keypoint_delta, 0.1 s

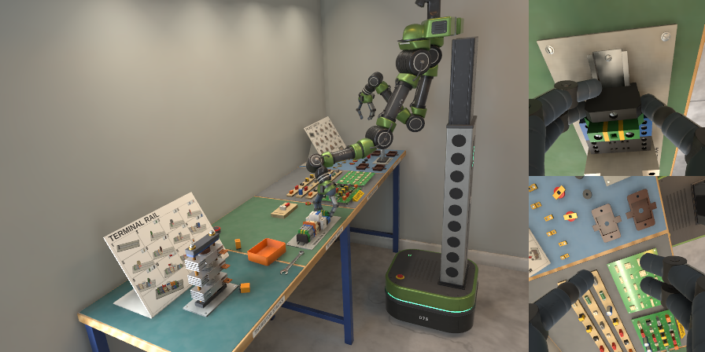R 581 449 2383, 0 100 0, 70 0 -72, 40, tips 0 -29 146, 12 28 147, -12 28 147. L 211 740 1659, -11 98 -14, 73 -2 -68, 37, tips 0 28 145, 12 -21 145, -12 -31 146. Base. Camera 779, -3 31 95, 99 10 0

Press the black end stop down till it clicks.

R500500500496500503502500496t500500500i500500500m500501500 L499500499498500504505500498t500501500i500500500m500501500 B500500500
